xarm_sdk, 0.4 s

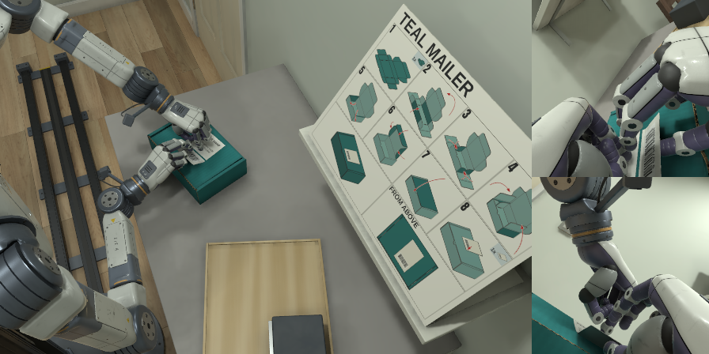R 512 35 97, 89 -1 -46, 46 0 89, 21, tips 14 28 125, 24 64 126, 6 64 126, -10 41 66, -21 39 59. L 561 34 80, 13 -31 -94, -36 87 -34, 0, tips 21 -44 80, 17 -46 124, 6 -43 74, -10 -40 66, -22 -39 60. Base. Camera 170 -659 1096, 37 41 -83, 74 -67 0
right.set_servo_cartesian([511.7, 35.0, 96.9, 117.2, 0.2, 89.7])
right.set_gripper_position(182)
right.move_thumb(14.5, 28.4, 124.5)
right.move_index(24.0, 64.2, 125.8)
right.move_middle(6.1, 63.7, 125.5)
right.move_ring(-10.0, 40.6, 66.0)
right.move_little(-21.2, 38.8, 59.2)
left.set_servo_cartesian([560.8, 34.1, 80.5, -160.3, 0.1, -157.6])
left.set_gripper_position(0)
left.move_thumb(21.0, -44.2, 80.1)
left.move_index(17.4, -46.3, 124.0)
left.move_middle(6.0, -43.4, 74.2)
left.move_ring(-9.9, -40.1, 66.2)
left.move_little(-22.4, -39.1, 59.7)
base.move(0.0, 0.0, 0.0)

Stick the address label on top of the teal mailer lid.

right.set_servo_cartesian([511.3, 35.1, 97.2, 117.2, 0.2, 89.7])
right.set_gripper_position(162)
right.move_thumb(15.5, 30.9, 124.4)
right.move_index(23.7, 64.3, 125.0)
right.move_middle(6.1, 63.9, 125.6)
right.move_ring(-10.1, 40.3, 65.8)
right.move_little(-21.0, 38.8, 59.2)
left.set_servo_cartesian([560.0, 34.8, 74.2, -160.7, -0.1, -157.2])
left.move_thumb(21.0, -44.3, 80.0)
left.move_index(17.5, -44.8, 123.8)
left.move_middle(6.1, -43.2, 74.4)
left.move_ring(-10.0, -40.1, 66.1)
left.move_little(-21.9, -38.5, 60.2)
